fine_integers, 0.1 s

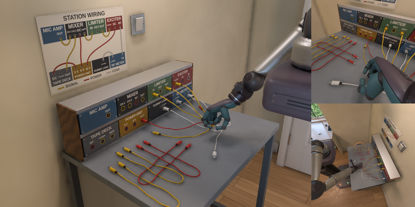R 382 -61 54, -13 44 -89, 98 19 -5, 6, tips 17 32 106, 18 62 108, 6 43 74, -10 40 66, -21 39 59. Base. Camera -76 785 594, 61 -68 -41, -76 -65 -3
38249,-6076,5372,-17424,-20904,-3708,581,1747,3184,10611,1781,6198,10796,643,4332,7433,-961,3985,6613,-2142,3904,5918,0,0,0

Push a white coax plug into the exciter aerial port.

35466,-2851,3344,-15205,-22561,-3463,584,1750,3177,10612,1770,6164,10790,635,4347,7420,-964,3977,6615,-2096,3909,5842,12,-1,0
